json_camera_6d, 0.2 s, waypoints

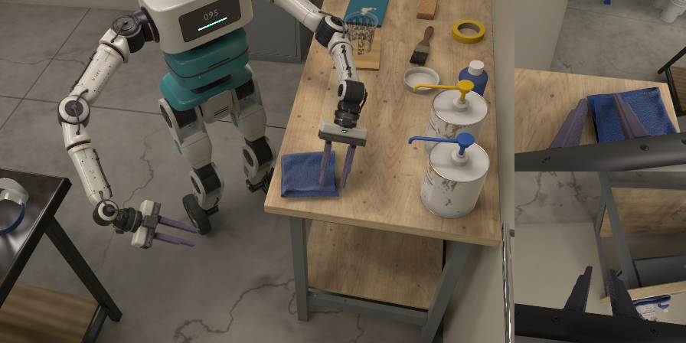R -193 194 1549, 87 30 39, 15 -92 37, 30. L 216 28 1506, -17 95 24, -99 -17 -5, 49. Camera 2144, -10 -63 -77
{"right": {"position": [-0.193, 0.194, 1.549], "rotation": [-0.469, 0.265, 0.842, 0.152, -0.916, 0.372], "gripper": 0.030}, "left": {"position": [0.216, 0.028, 1.506], "rotation": [0.005, 0.249, -0.968, -0.985, -0.165, -0.048], "gripper": 0.049}}

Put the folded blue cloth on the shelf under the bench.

{"right": {"position": [-0.193, 0.194, 1.549], "rotation": [-0.470, 0.266, 0.842, 0.151, -0.915, 0.373], "gripper": 0.030}, "left": {"position": [0.218, 0.036, 1.516], "rotation": [0.006, 0.250, -0.968, -0.985, -0.165, -0.049], "gripper": 0.054}}
